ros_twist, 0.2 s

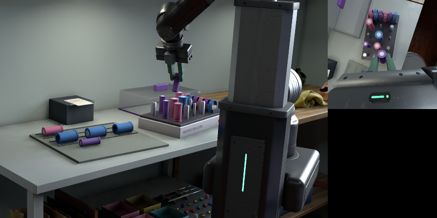R 263 369 197, 43 0 -90, 0 -100 0, 21. Base. Camera -1404 -274 514, 90 37 -23, 39 -92 6

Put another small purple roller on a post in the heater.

twist: {linear: {x: 0.126, y: -0.063, z: 0.075}, angular: {x: -0.01, y: -0.71, z: 0.03}}
gripper: {position: 0.000}
cmd_vel: {linear: {x: 0.000, y: 0.000}, angular: {z: 0.00}}
